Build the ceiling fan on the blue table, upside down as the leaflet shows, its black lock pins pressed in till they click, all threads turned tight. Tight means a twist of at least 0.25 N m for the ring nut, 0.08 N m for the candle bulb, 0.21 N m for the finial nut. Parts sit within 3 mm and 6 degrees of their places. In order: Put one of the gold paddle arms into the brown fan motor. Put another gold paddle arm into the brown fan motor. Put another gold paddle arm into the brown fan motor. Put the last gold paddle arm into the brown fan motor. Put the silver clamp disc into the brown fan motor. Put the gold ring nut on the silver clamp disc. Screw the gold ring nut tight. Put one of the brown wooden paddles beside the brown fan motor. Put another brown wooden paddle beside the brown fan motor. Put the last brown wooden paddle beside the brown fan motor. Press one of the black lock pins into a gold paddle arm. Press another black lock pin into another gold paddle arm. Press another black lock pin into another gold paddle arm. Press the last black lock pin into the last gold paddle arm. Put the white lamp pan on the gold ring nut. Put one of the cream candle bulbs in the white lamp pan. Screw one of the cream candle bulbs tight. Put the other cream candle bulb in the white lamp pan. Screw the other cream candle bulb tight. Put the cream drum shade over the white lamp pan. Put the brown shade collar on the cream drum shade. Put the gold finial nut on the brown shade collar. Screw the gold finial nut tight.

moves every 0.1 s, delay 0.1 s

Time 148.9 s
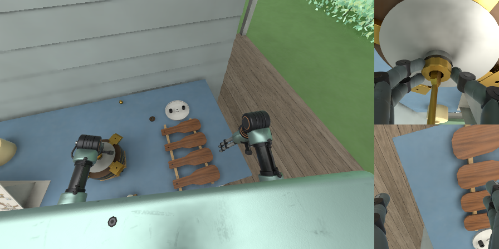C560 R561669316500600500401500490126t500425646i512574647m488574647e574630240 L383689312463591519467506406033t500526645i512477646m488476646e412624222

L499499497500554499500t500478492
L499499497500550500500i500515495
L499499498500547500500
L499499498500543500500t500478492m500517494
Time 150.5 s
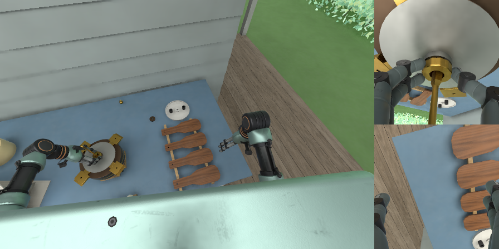C561 R561669316500600500401500490126t500425646i512574647m488574647e575630240 L382689311536591521437506577033t500527645i512478645m488476646e388609228

L501498499500500500500
hold
hold
hold
L502499498t500484495i500510497m500512497
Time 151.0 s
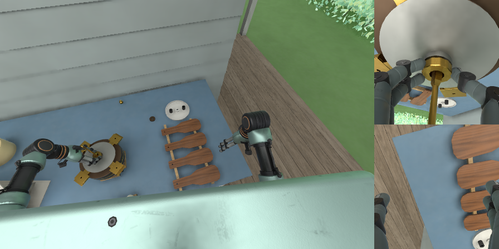C561 R561669316500600500401500490126t500425646i512574647m488574647e575630240 L382689311536591521437507577033t500527645i512478645m488476646e388609228

L502499498500499501500t500495499i500503499m500504499
L502499497500498501500t500501500i500499500m500499500
L502499498500495500500t500502500i500498500m500498500
L503499498500482500500t500502500i500496500m500496500
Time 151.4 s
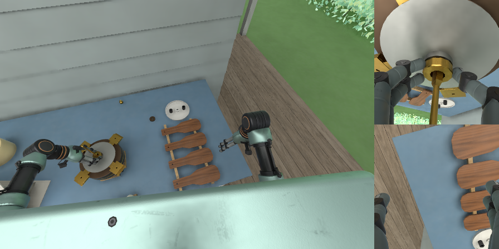C561 R561669316500600500401500490126t500425646i512574647m488574647e575630240 L382689311535591523434506575037t500530645i512477645m488475646e387609227

L503499498500466500500t500503499i500494500m500495500
L503499497500460500500t500506500i500491501m500493501
L503498498500461500500t500506500
L503498499501463500500t500502501m500496501
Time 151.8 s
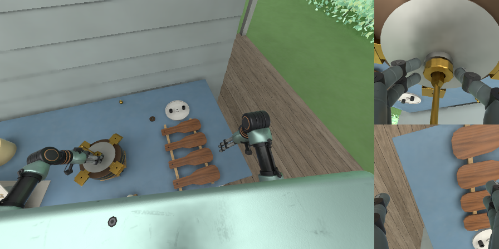C560 R561669316500600500401500490126t500425646i512574647m488574647e575630240 L383689311518591537405506530050t500535645i512469646m488469647e387607217

L503499500501463500500
L503500500500462500500t500499500
L503499500500462500500i500499500m500499500
L503499500500459500500
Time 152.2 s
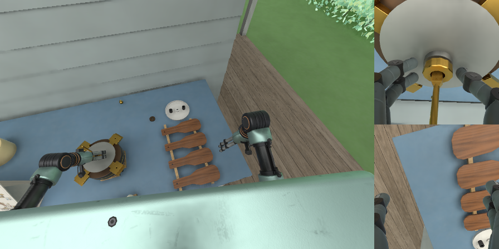C560 R561669316500600500401500490126t500425646i512574647m488574647e574630240 L383689311496591541403506476052t500535646i512467646m488467647e392610212

L503499500500455500500
L502499501500453500500
L502499502500449500500
L502499503500446501500
